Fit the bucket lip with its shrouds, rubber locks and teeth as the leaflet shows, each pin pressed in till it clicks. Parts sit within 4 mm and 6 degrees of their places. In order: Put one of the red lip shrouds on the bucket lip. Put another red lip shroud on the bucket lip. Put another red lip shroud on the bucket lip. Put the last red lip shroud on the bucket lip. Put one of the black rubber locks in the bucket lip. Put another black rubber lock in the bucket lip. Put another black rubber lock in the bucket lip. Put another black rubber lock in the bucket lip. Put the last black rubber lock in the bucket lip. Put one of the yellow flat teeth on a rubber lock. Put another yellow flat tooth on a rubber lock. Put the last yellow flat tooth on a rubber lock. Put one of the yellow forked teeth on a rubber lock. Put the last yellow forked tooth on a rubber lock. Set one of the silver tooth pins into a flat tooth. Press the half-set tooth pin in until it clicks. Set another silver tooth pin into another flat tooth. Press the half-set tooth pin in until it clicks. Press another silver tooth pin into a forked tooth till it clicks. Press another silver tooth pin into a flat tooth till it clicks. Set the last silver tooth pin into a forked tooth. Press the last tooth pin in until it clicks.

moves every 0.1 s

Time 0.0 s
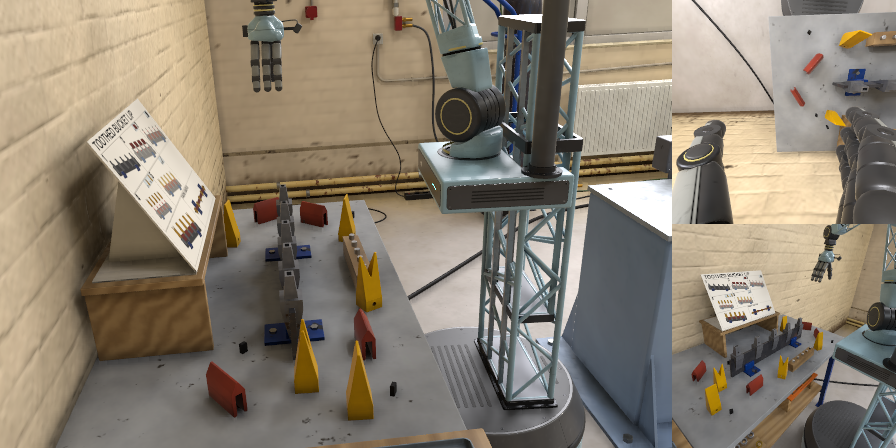C522 R446558690500600500501500400152t500408676i530590678m500590678r470590678e549456649

hold
R502500494t500503500i500497500m500497500r500497500
R505500484t500503502i500499501m500499501r500499501
R508500471t500513504i500494502m500494502r500494502
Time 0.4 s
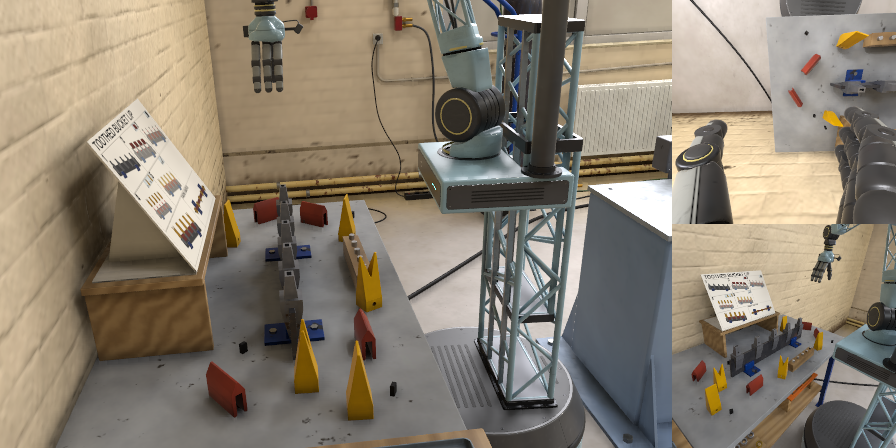C522 R447558686500600500501500400152t500410677i530589679m500589679r470589679e550456648

R510500462500499499500t500502499i500498499m500498499r500498499
R512501455t500503501i500498500m500498500r500498500
R514501450500499499500t500513503i500493502m500493502r500493502
R516501446500499499500t500498498i500501499m500501499r500501499
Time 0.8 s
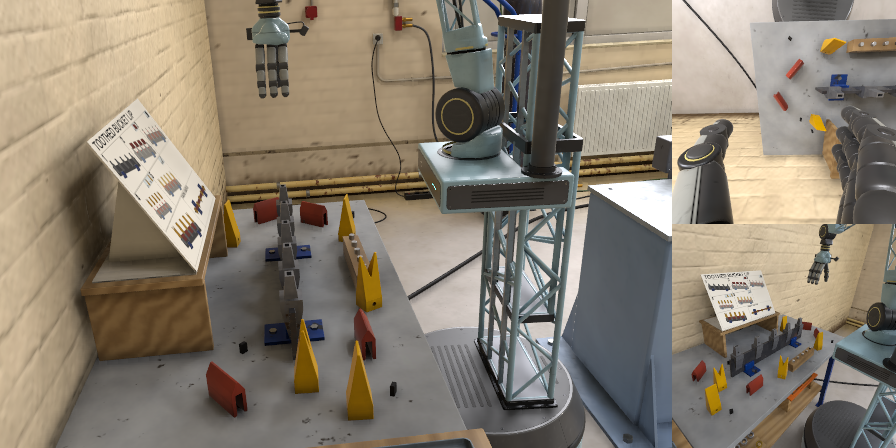C522 R452559668501600501503501400139t500420680i530583680m500583680r470583680e556453639

R516501445t500504501i500497501m500497501r500497501
R515501446499499498500t500491496i500504498m500504498r500504498
R515501446499498498500i500502499m500502499r500502499
R515501445
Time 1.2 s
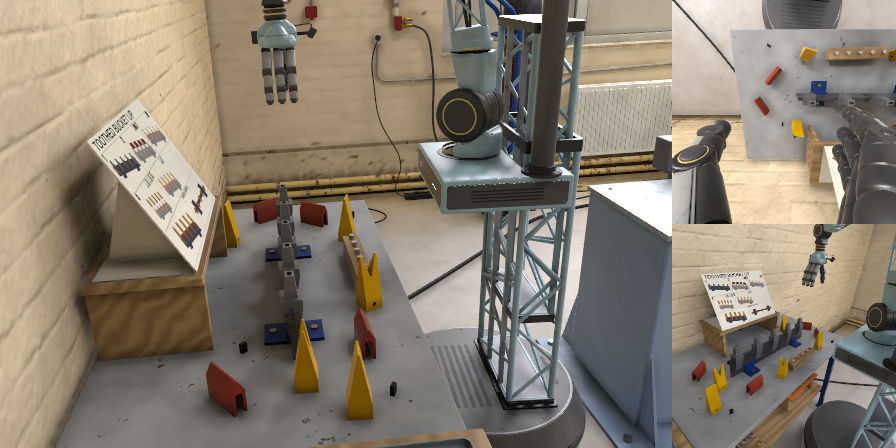C522 R458559646503600501505501400148t500414677i530585679m500585679r470585679e564451631

R516501445
R515501445499499499500
R515501446499499498500
R515501446499499498500
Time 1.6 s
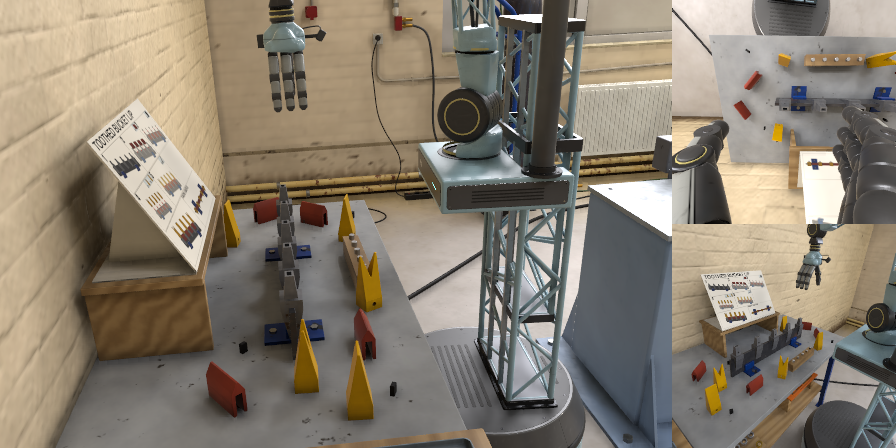C522 R465560624504600501506501400150t500412676i530585678m500585678r470585678e570451625

R516501446
R516501446499498499500
R515501446
R514502446499499499500
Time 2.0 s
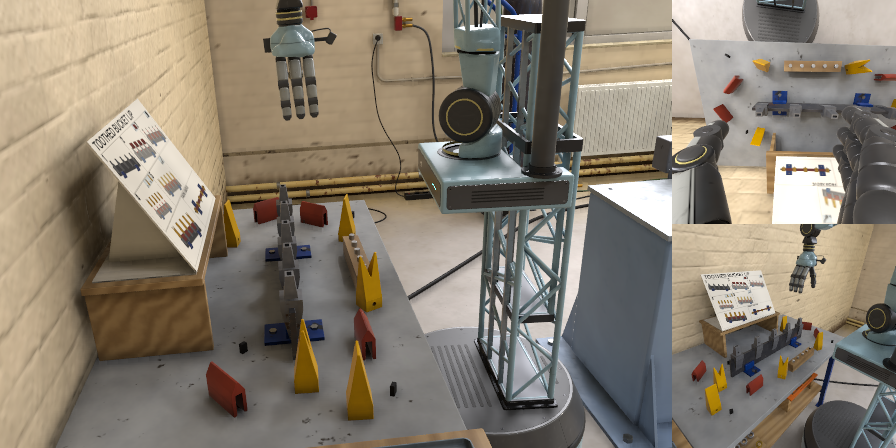C522 R471560602505600501507501400150t500412676i530585678m500585678r470585678e574451621

R515501445499499499500
R514501448499499498500
R513501453
R511501460499499499500
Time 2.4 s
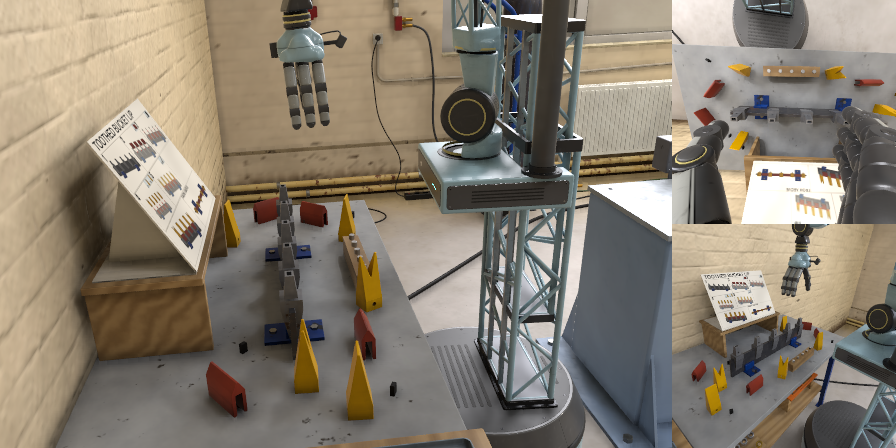C522 R477561582506600501508501400150t500412676i530585678m500585678r470585678e574451621

R509501468
R506500480
R502500491
hold
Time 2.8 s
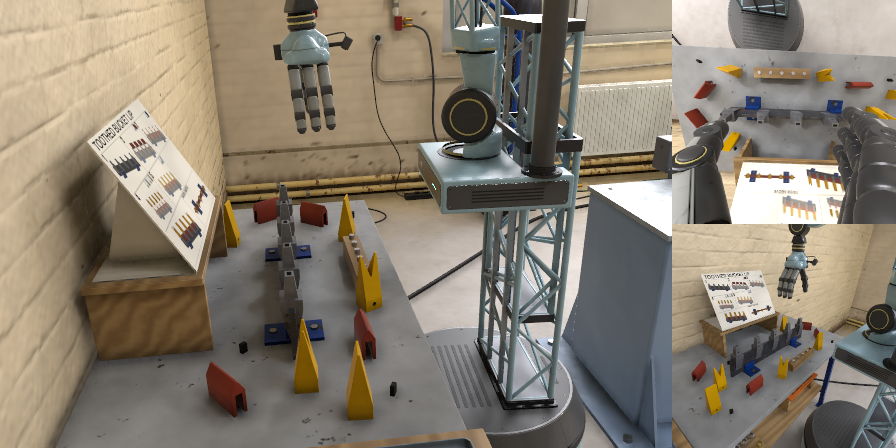C522 R479561575507600501509500400150t500412676i530585678m500585678r470585678e572451621

hold
hold
hold
R501500490
R502500478500500501500
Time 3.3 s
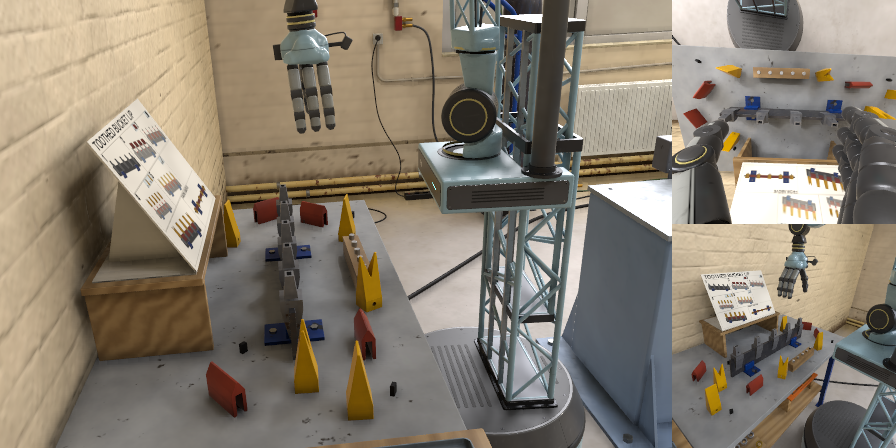C522 R479561574507600500509500400150t500412676i530585678m500585678r470585678e572451621

R503501464
R505501457500500502500
R505501450500500503500
R506500445499499503500e473503503
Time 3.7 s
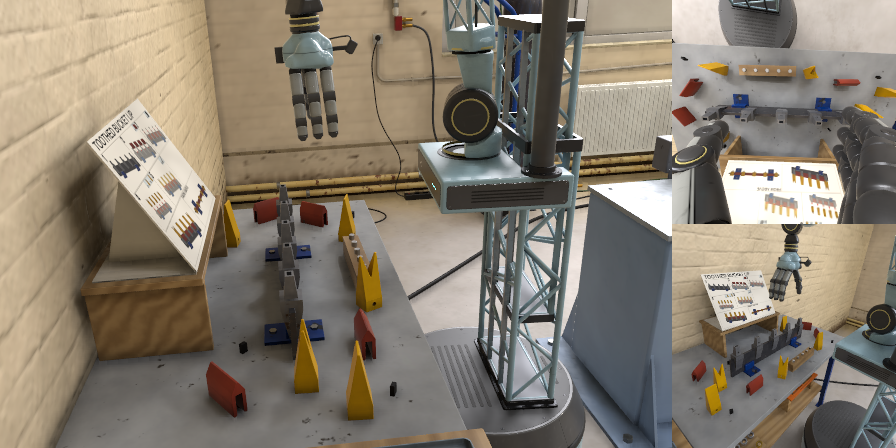C522 R481561558504600501509501400150t500412676i530585678m500585678r470585678e565451621

R506501443499499503500
R504501443499500503500
R506501442499500503500
R506501442498500503500
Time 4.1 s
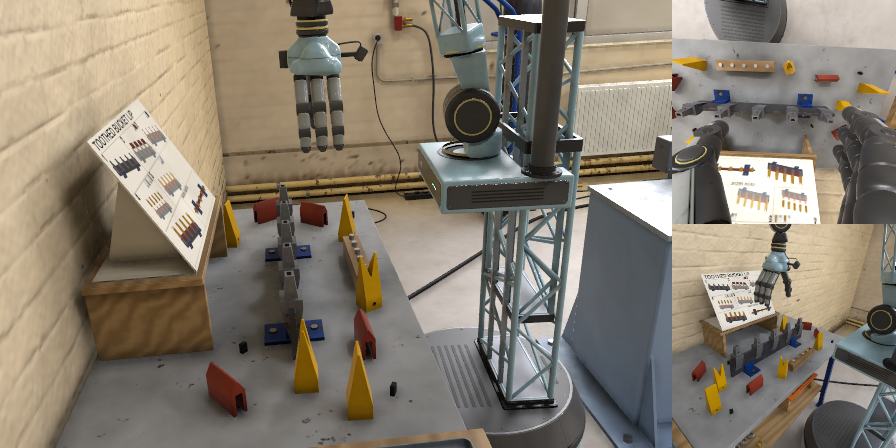C522 R483562535500600501509501400150t500412676i530585678m500585678r470585678e549454620

R506501443498500504500
R506501444
R505501447499499503500
R504501452499499503500
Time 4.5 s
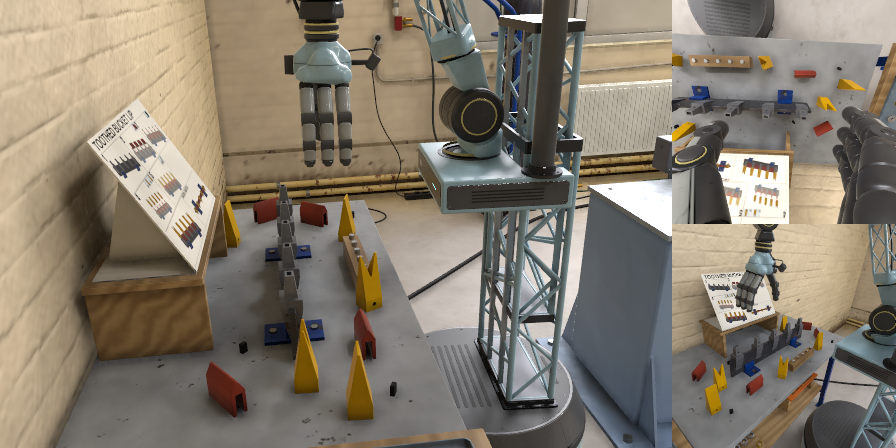C522 R486562512496600500509501400150t500412676i530585678m500585678r470585678e535459612

R504500461499500503500
R503500470
R501500484499500501500
hold
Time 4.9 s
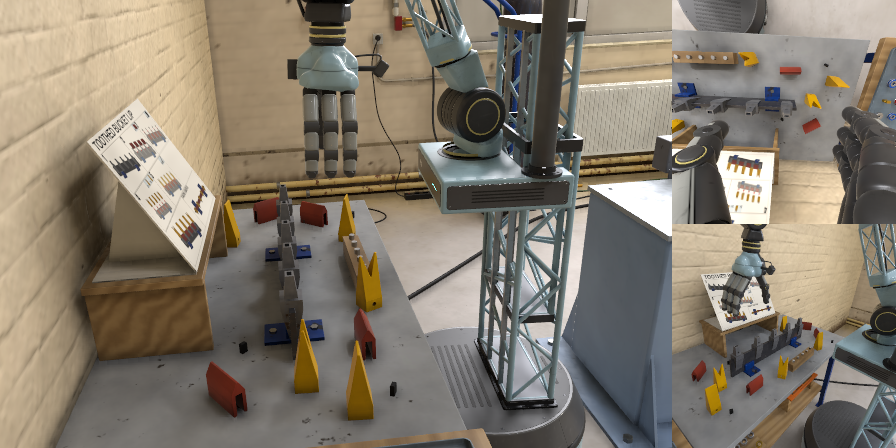C522 R487562499494600500509500400150t500412676i530585678m500585678r470585678e529463605

hold
hold
hold
R496506497t500504500i500497500m500497500r500497500
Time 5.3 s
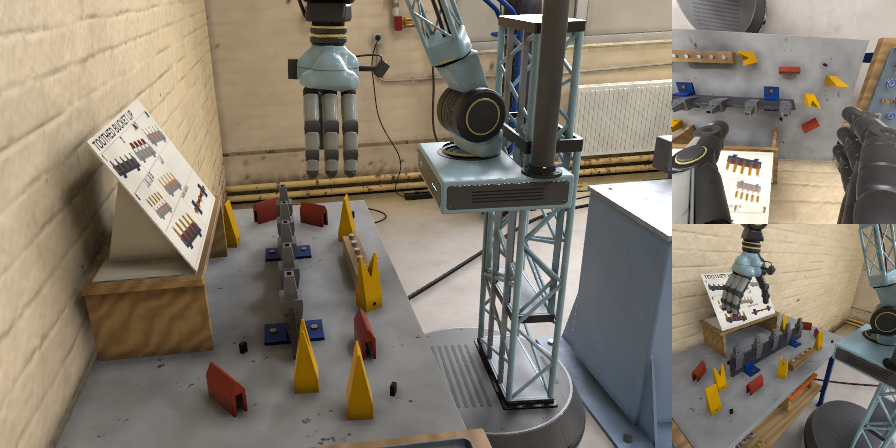C522 R487562499493600499509500400150t500412676i530585678m500585678r470585678e529463605

R492514493500501500500t500508500i500494500m500494500r500494500
R486524487500505500500t500510500i500491500m500491500r500491500
R481529482499509500500t500510500i500490500m500490500r500490500
R476534478499514499500t500508500i500490500m500490500r500490500e468523477
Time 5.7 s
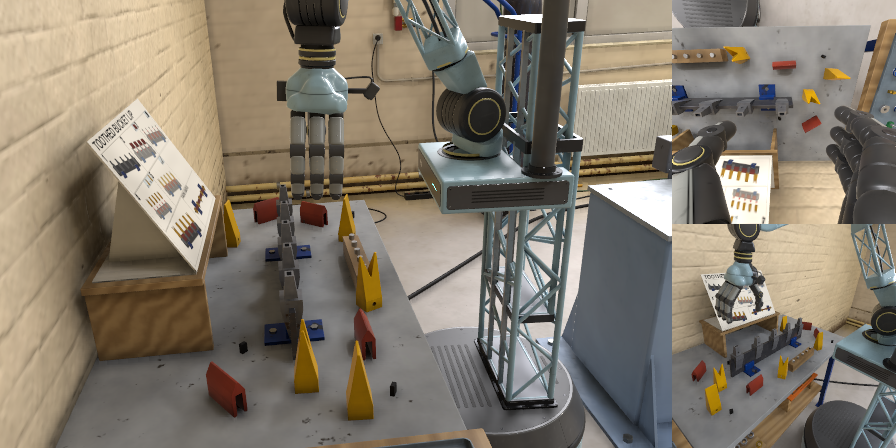C522 R481572494493600499501500400127t500424676i530574679m500574679r470574679e522467600

R470539475499518499500t500506499i500490499m500490499r500490499e465527473
R467542472499520499500t500506500i500490500m500490500r500490500
R467542471498520499500t500506500i500489500m500489500r500489500
R468541472498520499500t500507500i500489500m500489500r500489500
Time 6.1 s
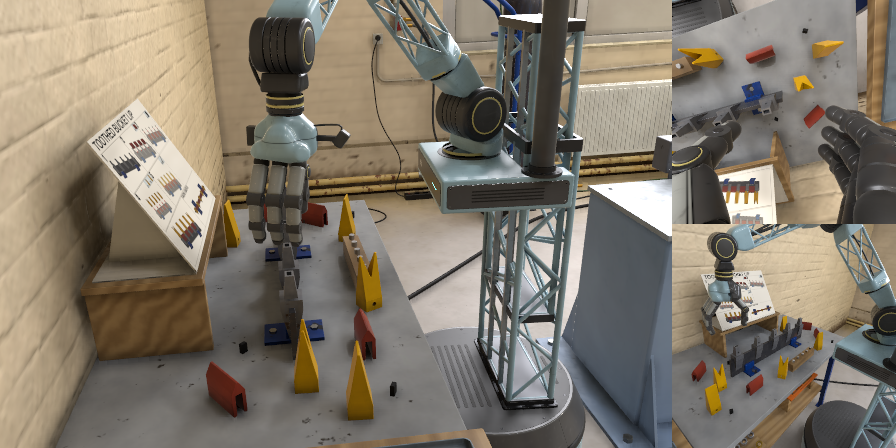C522 R468588483496600500474499404107t500430676i530561678m500561678r470561678e509479587

R467542472498520499500t500509500i500489500m500489500r500489500
R467542472499520500500t500509500i500489500m500489500r500489500
R467542471499520500500t500509500i500489500m500489500r500489500
R467542472499521500500t500510500i500488500m500488500r500488500
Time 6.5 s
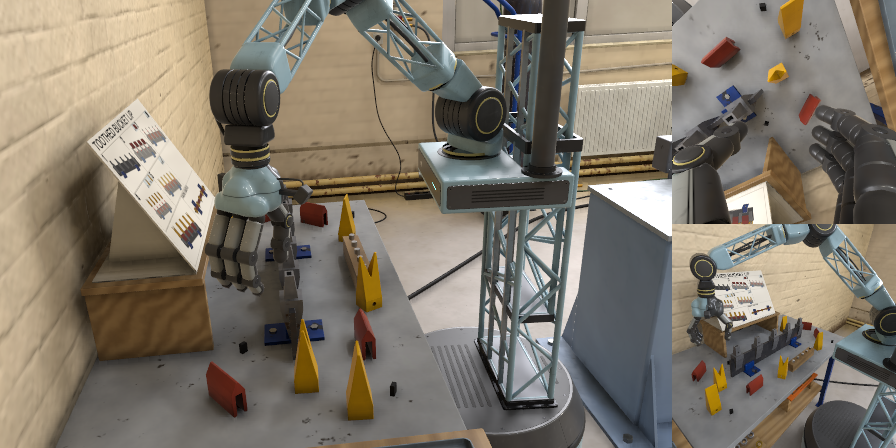C522 R455605471498600501448500415084t500440676i530547678m500547678r470547678e500494572

R468543474498521499500t500510500i500488500m500488500r500488500
R471546477499520499500t500510500i500488500m500488500r500488500
R474548481499519500500t500510500i500489500m500489500r500489500e485543475
R479546485499516501500t500511500i500495500m500495500r500495500
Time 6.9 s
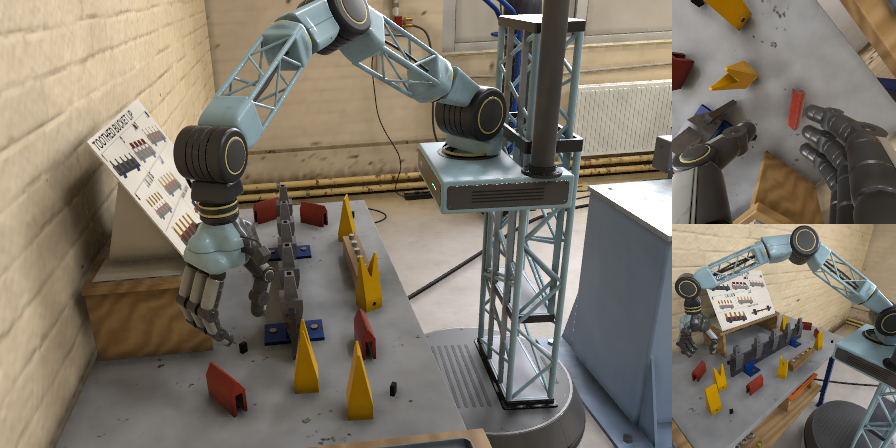C522 R444624462500600501427501432059t500451676i530534678m500534678r470534678e493512560

R483540489499511501500t500511500i500496500m500496500r500496500
R487530493499506500500t500512500
R491522495t500507500i500499500m500499500r500499500
R495512498t500506498i500495499m500495499r500495499
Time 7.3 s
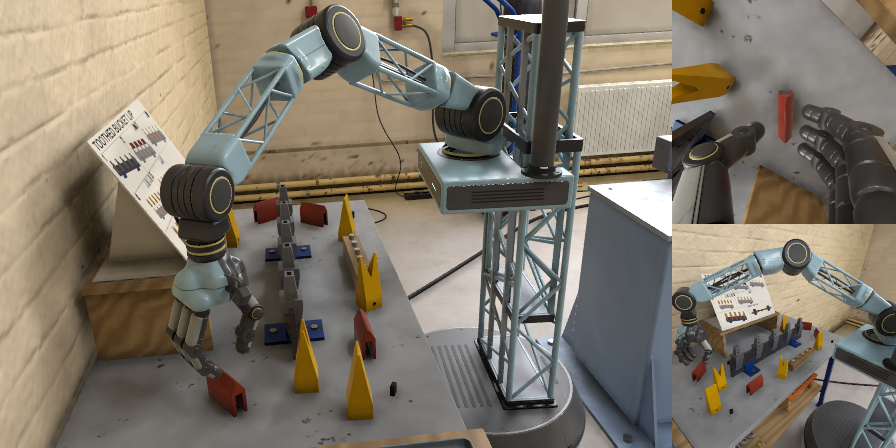C522 R440635459501600501422501438046t500462676i530531678m500531678r470531678e490524554

R499504499499500501500t500502500i500499500m500499500r500499500
Rt500504500
Rt500506499i500498499m500498499r500498499
Rt500501500i500501500m500501500r500501500
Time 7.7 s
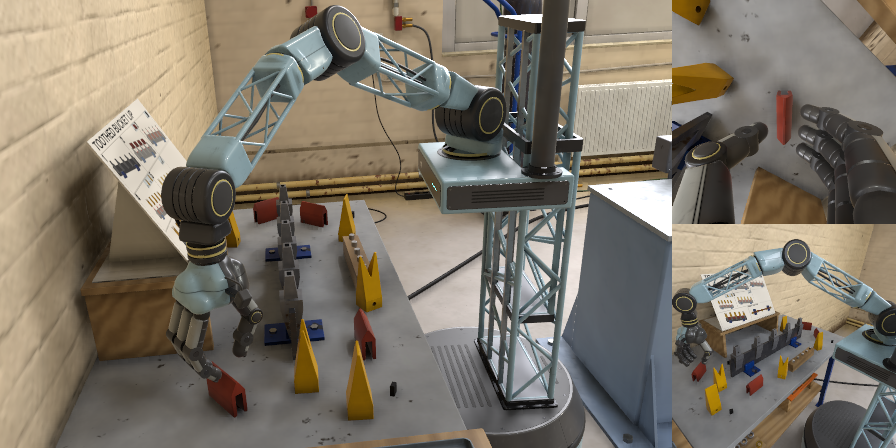C522 R440636459500600500422500438039t500467675i530529678m500529678r470529678e490524554

R500504500500499500500t500501500i500501500m500501500r500501500
R500512500500498500500
R499522500500497500500
R499529501
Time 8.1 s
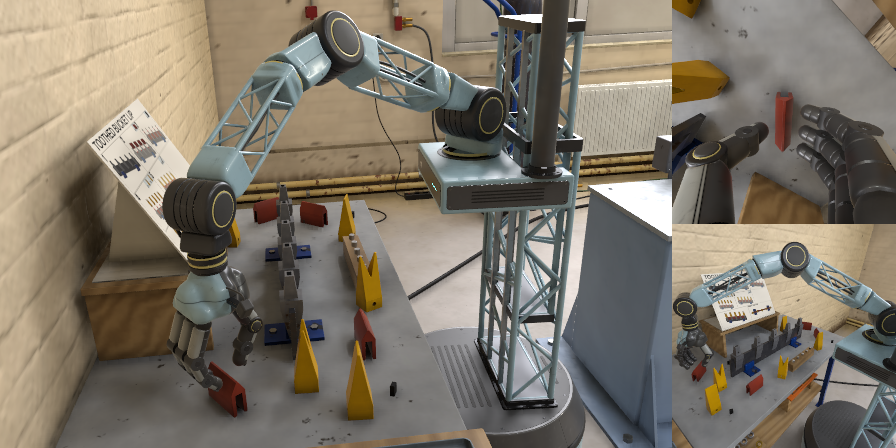C522 R439642459500600500424500435040t500467676i530530678m500530678r470530678e489526553

R500529501500498500500
R500524500
R500515500
R500507501
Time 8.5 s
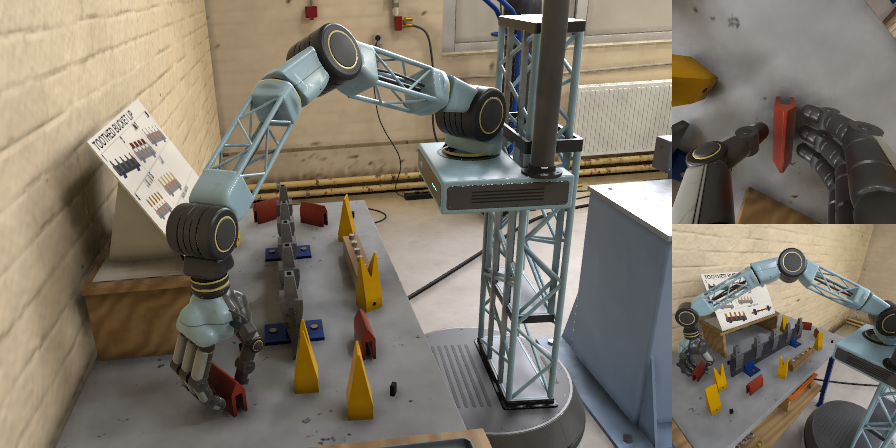C522 R439650459500600500424500434040t500467676i530530678m500530678r470530678e488532551

R500501501
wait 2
Rt500501500i500499500m500499500r500499500
Rt500504500i500496500m500496500r500496500
hold
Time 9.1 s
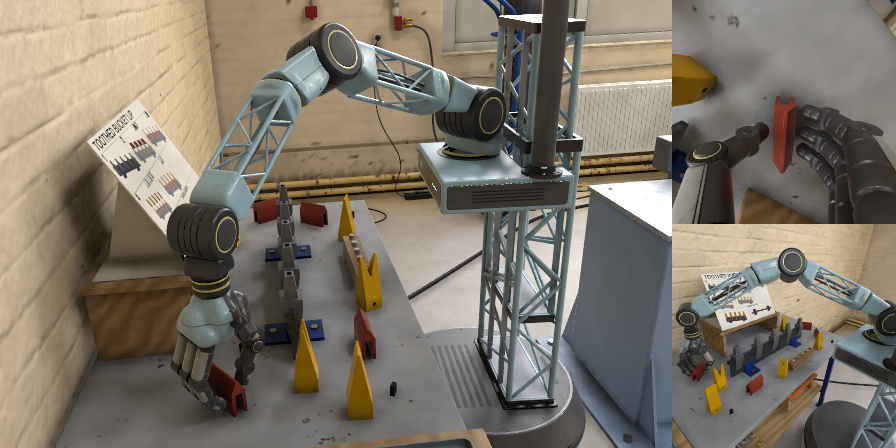C522 R439650459500600500424500435038t500468676i530529678m500529678r470529678e488532552

Rt500504500i500496500m500496500r500496500
Rt500504500i500496500m500496500r500496500
Rt500504500i500496500m500496500r500496500
Rt500504500i500496500m500496500r500496500
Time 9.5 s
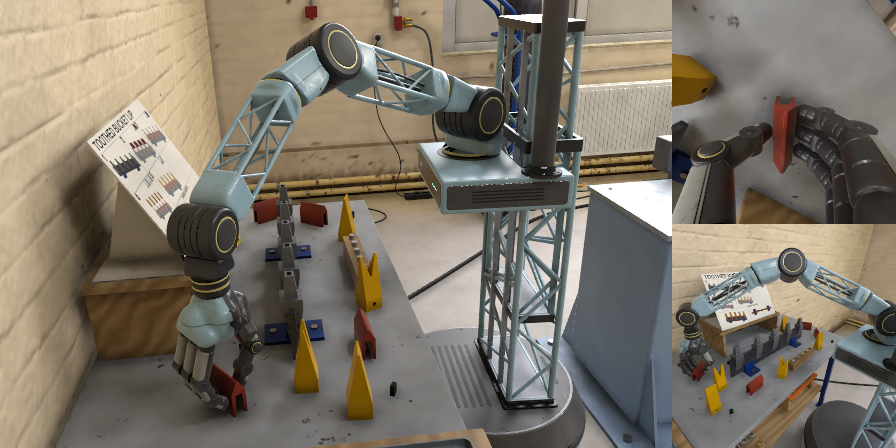C522 R439650459500600500424500435028t500473675i530524678m500524678r470524678e488532552

Rt500504500i500496500m500496500r500496500
Rt500504500i500495500m500496500r500496500
Rt500504498i500498499m500498499r500498499
Rt500514494i500493497m500493497r500493497
Rt500524489i500488495m500488495r500488495
R500498500t500525489i500487495m500487495r500487495
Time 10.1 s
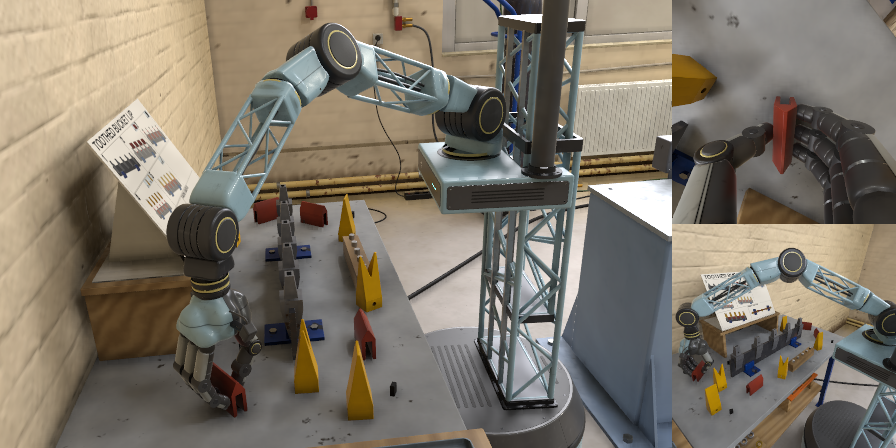C522 R439651459500600500424500435022t500476675i530521677m500521677r470521677e488532552

R501491501500501500500i500487496m500487496r500487496
R501481504500503500500
R503468510500508500500
R506458517500512500500i500486495m500486495e506464518
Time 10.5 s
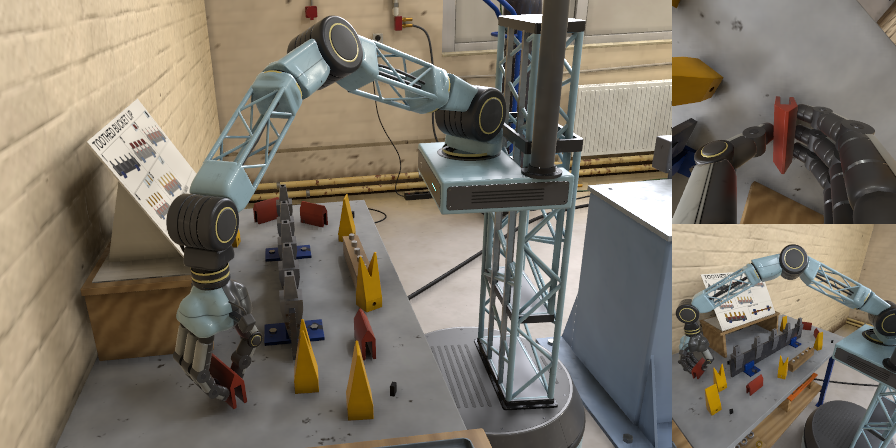C522 R440645461500600500421500438021t500477675i530522678m500521678r470521678e489527553

R510455526500515500500
R513454535500517500500
R515455542500519500500
R517455543500519499500
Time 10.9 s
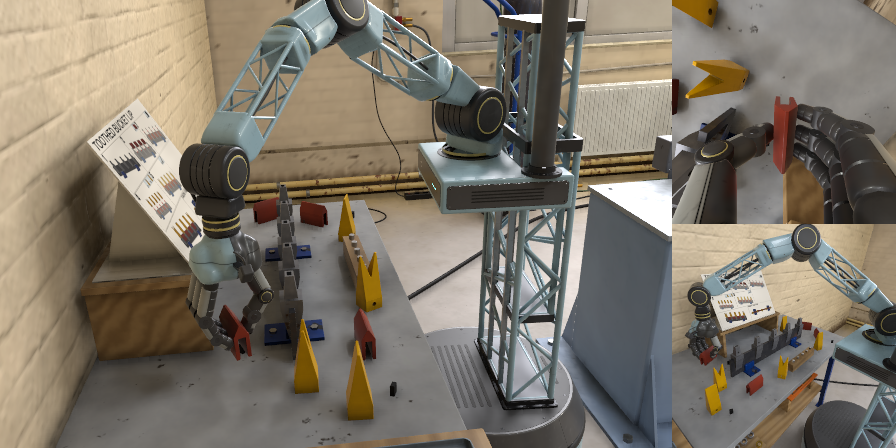C522 R444628473499600499409499458021t500477675i530521678m500521678r470521678e494507565

R517457545500519499500
R517461546501519499500
R520472550501517499500
R524483552501514499500e523463534
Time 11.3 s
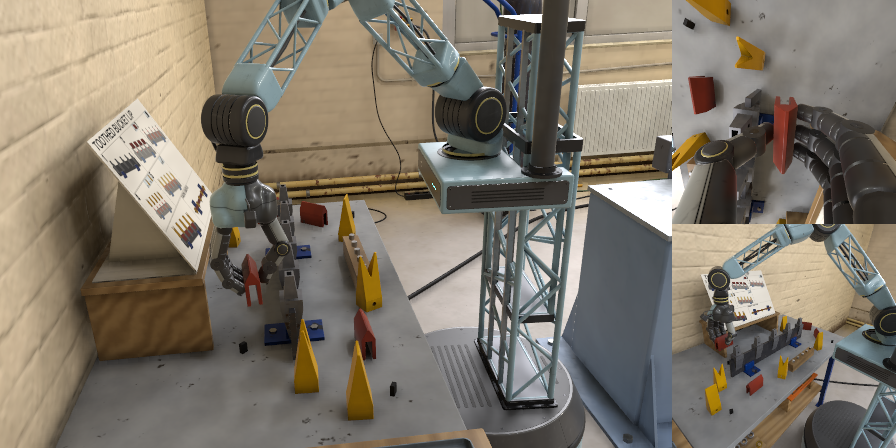C522 R451614491499600499402499482021t500477675i530521678m500521678r470521678e504487578

R528489553501509499500
R530489548
R528497533
R521508517
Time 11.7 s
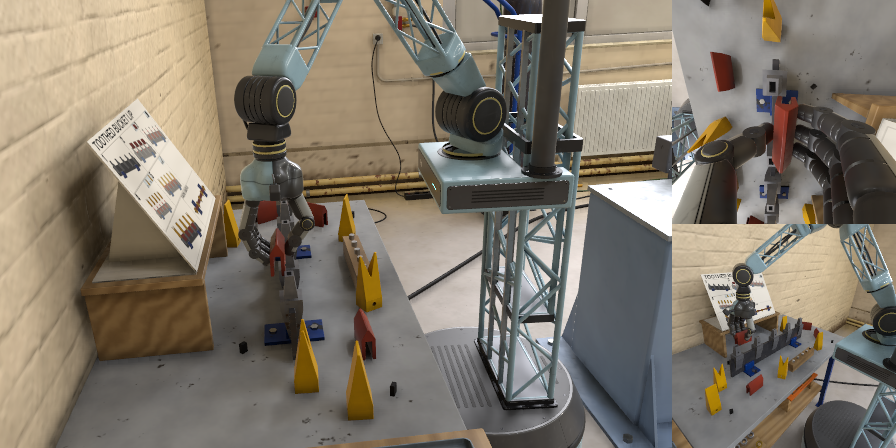C522 R462611510499600499400499491021t500477675i530522678m500521678r470521678e513475590

R511518505
R504518501
R501511500
R500503500
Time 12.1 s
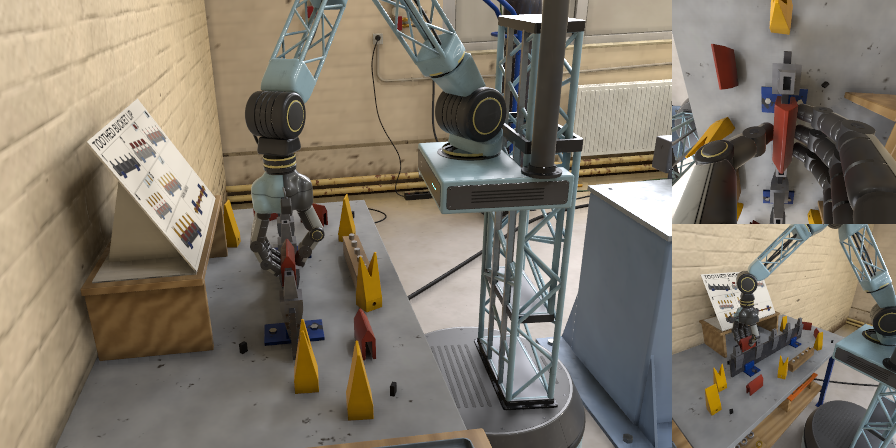C522 R465618511500600500400500490021t500477675i530522678m500521678r470521678e512476588

R500498500
hold
hold
R500499501499499500500
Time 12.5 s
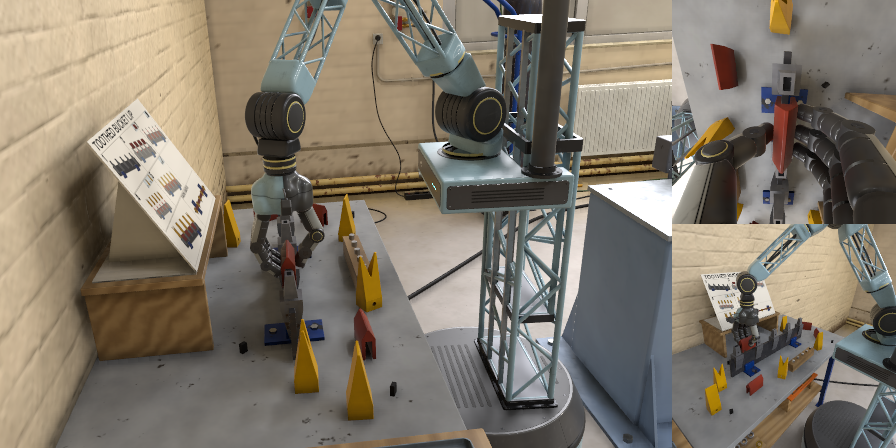C522 R465618511500600500401500490021t500477675i530522678m500521678r470521678e512477588

R500500501499498499500
R500501501
R500502500
R500504500
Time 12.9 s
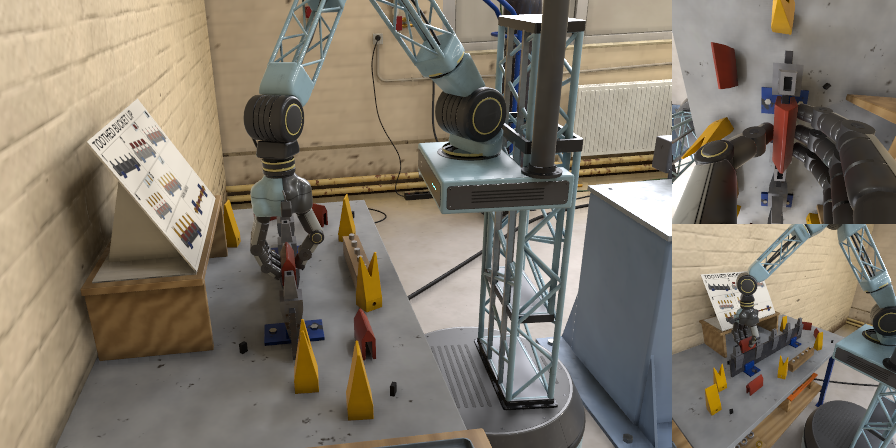C522 R465620512501600499401501488021t500477675i530522678m500521678r470521678e510477589

R500506500
R500508500
R501510500
R500511501
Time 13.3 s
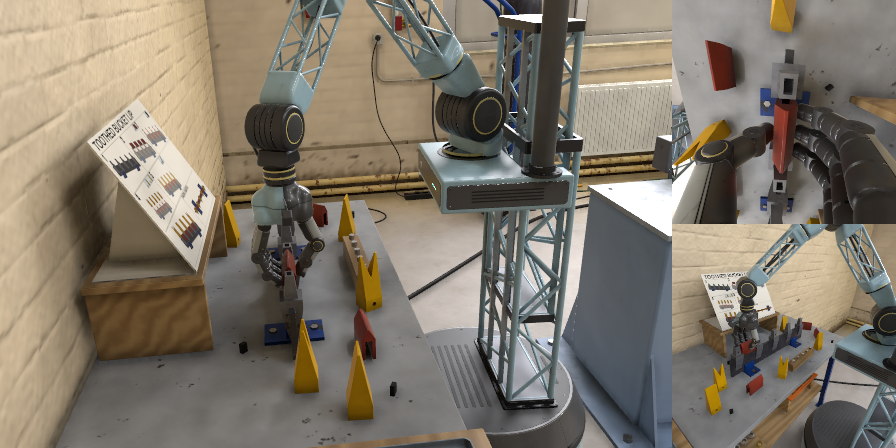C522 R465624511501600499401501488021t500477675i530522678m500521678r470521678e509479587

R500512501
R500512501
R500512500
R500510500
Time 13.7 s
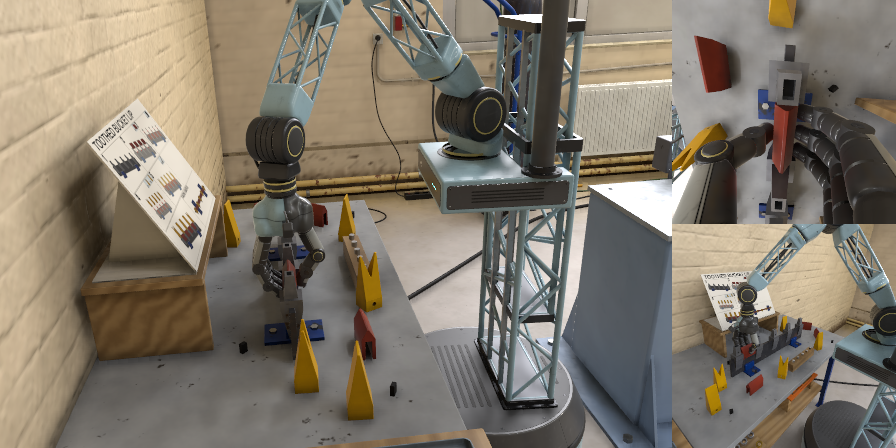C522 R465630511501600499401501488021t500477675i530522678m500521678r470521678e507481585

R500508500
R500505501
R500503501
R500501500
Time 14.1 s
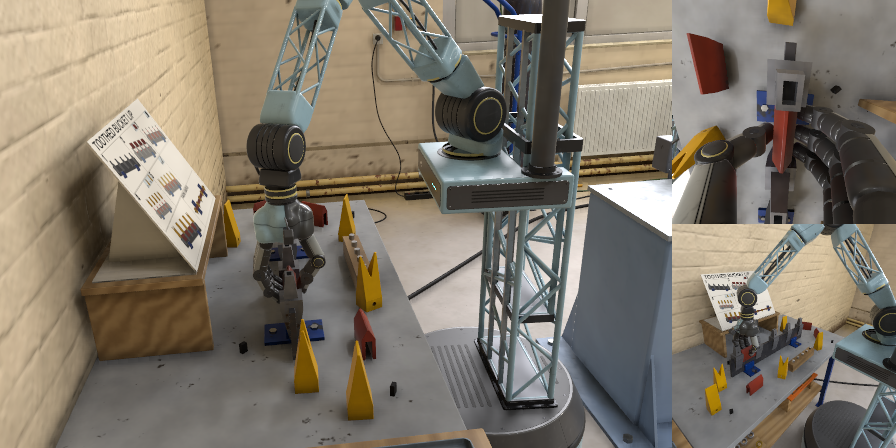C522 R465633511501600499401501488021t500477675i530522678m500521678r470521678e506483584

R500499500
Rt500523491i500485494r500487495
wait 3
R500500500t500518493i500488496m500489496r500490496
R500501500t500506498i500496499m500496499r500497499
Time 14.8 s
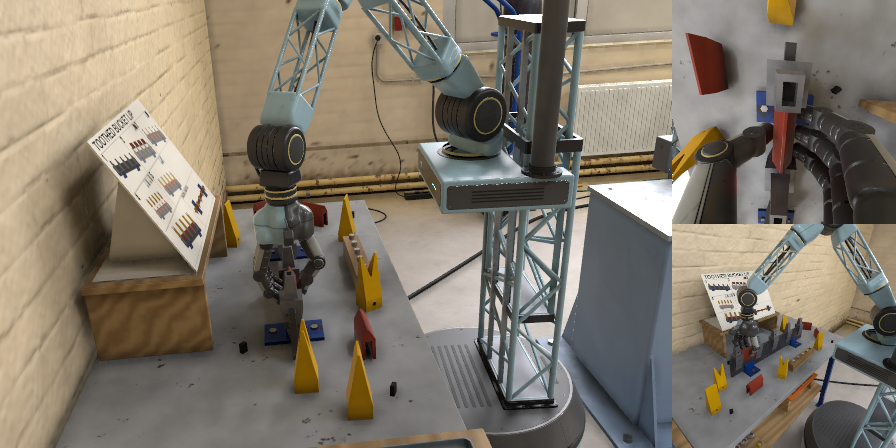C522 R465633511501600499401501488021t500477675i530522678m500521678r470521678e505483584

Rt500499500i500501500m500501500r500501500
R500501500
R500502501i500501500m500501500r500501500
Rt500499500i500501500m500501500r500501500
Rt500497500i500503500m500503500r500503500
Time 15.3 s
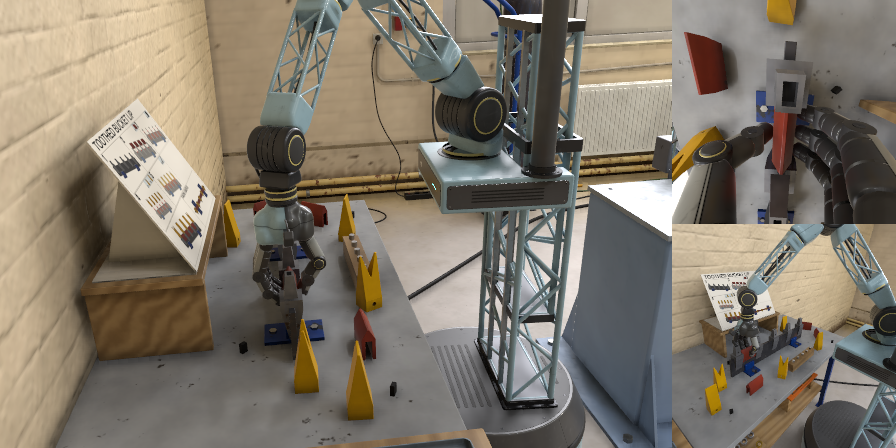C522 R465633511501600499401501488026t500474675i530524678m500524678r470523678e505483583

R500498500t500493500i500507500m500507500r500507500
R500491500t500492500i500506500r500507500
R500482500t500495500
R501473500
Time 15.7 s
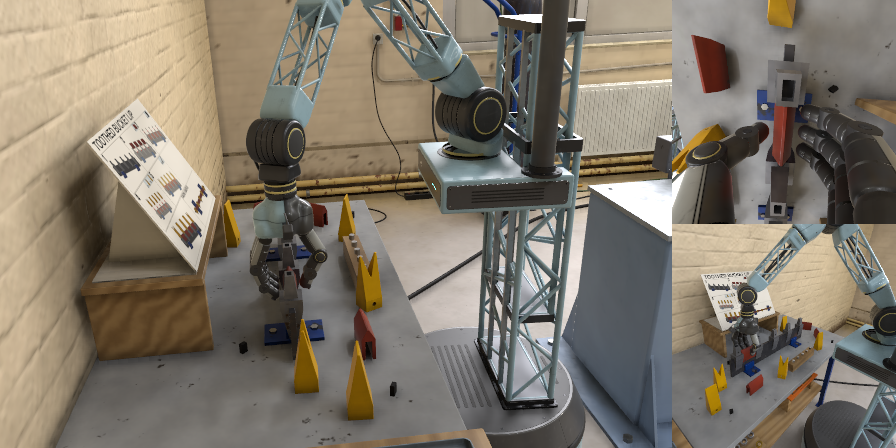C522 R465629512501600499401501488039t500467675i530530678m500530678r470530678e507482585

R502467500e512486513
R508463500t500500501e516483514
R516467501e519483512
R528490500e517488503
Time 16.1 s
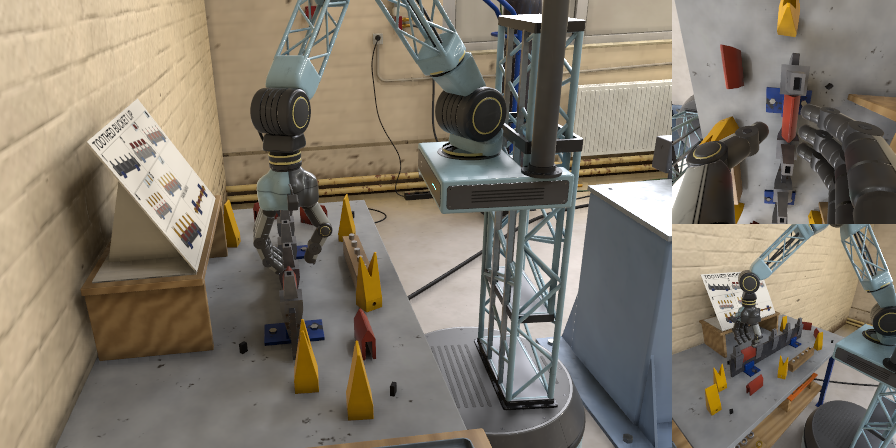C522 R469616512500600499401500488040t500467676i530530678m500530678r470530678e513475590

R537517499e511496493
R543530495e507501485
R544527489e507503481
R542523480e507506476
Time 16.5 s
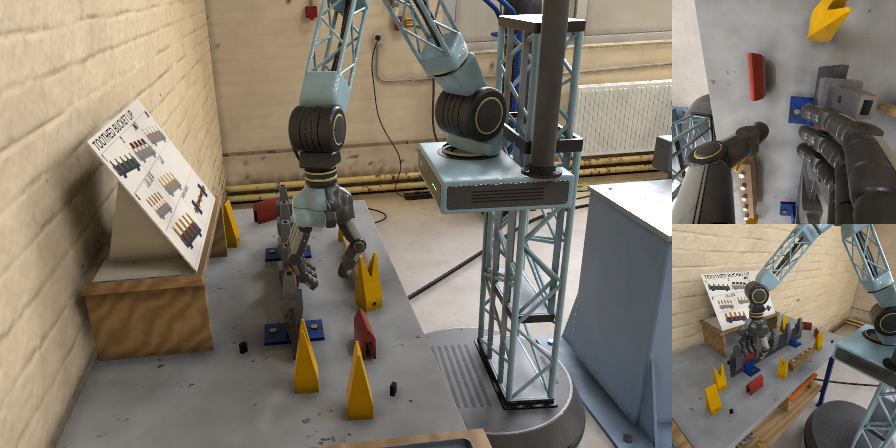C522 R486626509501600499401501488040t500467676i530530678m500530678r470530678e517474585

R537523474500499501500e505510471
R531522473
R525518477500498501500
R519514483
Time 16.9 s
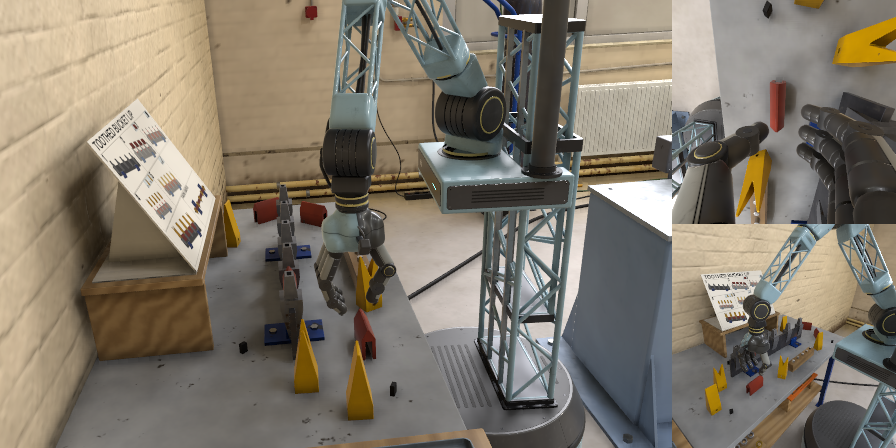C522 R498634499500600500401500486040t500467676i530530678m500530678r470530678e519478574

R513509487500499500500
R507504493
R503501497
R500500500
hold
